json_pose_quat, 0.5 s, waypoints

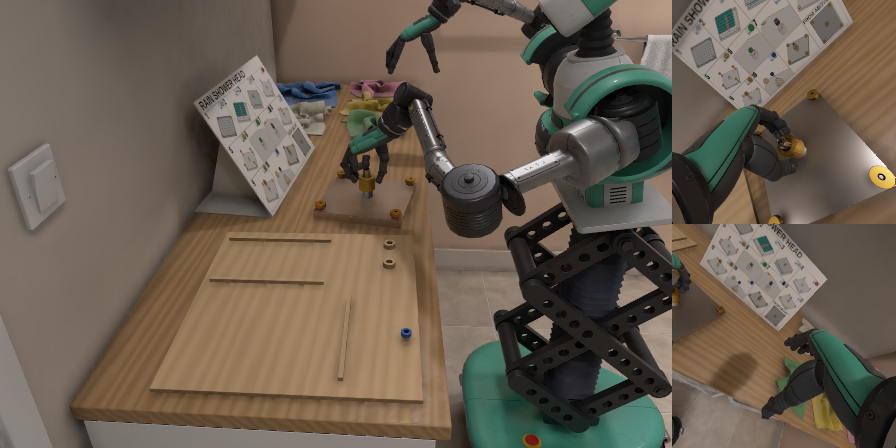R 400 -328 239, 0 0 -100, 100 0 0, 96, tips 15 -12 123, 21 106 124, 4 106 125, -13 107 122, -28 104 102. L 505 -23 69, -1 -1 -100, -97 23 1, 40, tips 16 -20 124, 24 -75 126, 6 -75 125, -10 -41 60, -22 -41 54. Base. Camera 446 1185 625, 10 -87 -49, -100 -10 -3
{"right": {"position": [0.400, -0.328, 0.239], "rotation": [0.002, -0.707, -0.707, 0.001], "gripper": 0.096, "thumb": [0.015, -0.012, 0.123], "index": [0.021, 0.106, 0.124], "middle": [0.004, 0.106, 0.125], "ring": [-0.013, 0.107, 0.122], "little": [-0.028, 0.104, 0.102]}, "left": {"position": [0.505, -0.023, 0.069], "rotation": [0.009, 0.620, -0.785, 0.002], "gripper": 0.040, "thumb": [0.016, -0.020, 0.124], "index": [0.024, -0.075, 0.126], "middle": [0.006, -0.075, 0.125], "ring": [-0.010, -0.041, 0.060], "little": [-0.022, -0.041, 0.054]}, "base": [0.000, 0.000, 0.000]}

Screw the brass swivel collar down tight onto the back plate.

{"left": {"position": [0.505, -0.024, 0.069], "rotation": [0.003, 0.622, -0.783, 0.001], "gripper": 0.016, "thumb": [0.017, -0.044, 0.118], "index": [0.023, -0.062, 0.123], "middle": [0.006, -0.063, 0.122], "ring": [-0.010, -0.040, 0.063], "little": [-0.021, -0.039, 0.057]}}
